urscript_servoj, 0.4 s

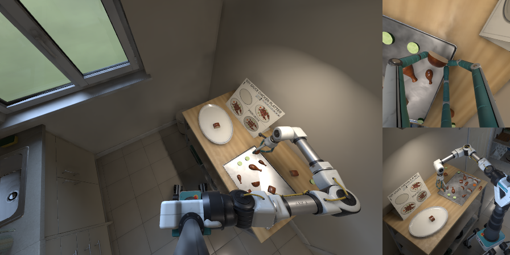R joints 51 94 -62 94 -88 77 -109, 385 -556 54, 0 0 -100, 33 -94 0, 38, tips 0 -59 201, 7 4 199, -7 4 199. Torso joints 378. Base. Camera 60 -15 1036, 49 -1 -87, -4 -100 -1
servoj([0.8825, 1.6441, -1.0837, 1.6443, -1.5421, 1.3410, -1.9001])
rq_move(200)
set_thumb([0.000, -0.059, 0.201])
set_index([0.007, 0.004, 0.199])
set_middle([-0.007, 0.004, 0.199])
set_torso([0.378])
set_base([0.000, 0.000, 0.0000])

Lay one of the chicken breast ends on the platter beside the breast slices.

servoj([0.9059, 1.6330, -1.0456, 1.6536, -1.5467, 1.4039, -1.8711])
rq_move(222)
set_thumb([0.000, -0.055, 0.200])
set_index([0.006, -0.001, 0.198])
set_base([0.000, 0.000, 0.0002])
